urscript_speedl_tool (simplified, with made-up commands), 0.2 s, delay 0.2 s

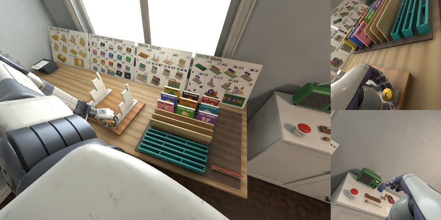R 594 373 47, 32 85 42, 50 -53 68, 96, tips 15 -12 123, 21 106 124, 4 106 125, -13 107 122, -28 104 102. L -324 701 429, 0 100 0, -94 0 -35, 23, tips 16 -26 124, 23 -64 125, 6 -65 126, -10 -40 63, -21 -39 57. Base. Head 37 52. Camera 751, 0 79 61, 100 0 0

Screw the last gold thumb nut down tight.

right: speedl(in_tool([0.000, 0.000, 0.000, 0.00, 0.00, 0.00]), a=5)
right: rq_move(0)
right: set_thumb([0.000, 0.000, 0.000])
right: set_index([0.000, 0.000, 0.000])
right: set_middle([0.000, 0.000, 0.000])
right: set_ring([0.000, 0.000, 0.000])
right: set_little([0.000, 0.000, 0.000])
left: speedl(in_tool([-0.001, -0.002, -0.001, 0.01, -0.02, -0.02]), a=5)
left: rq_move(250)
left: set_thumb([0.009, -0.091, -0.027])
left: set_index([-0.007, 0.029, -0.013])
left: set_middle([-0.002, 0.060, -0.018])
left: set_ring([0.000, 0.001, -0.013])
left: set_little([-0.001, 0.000, -0.005])
set_base([0.000, 0.000, 0.00])
set_head([0.00, 0.00])
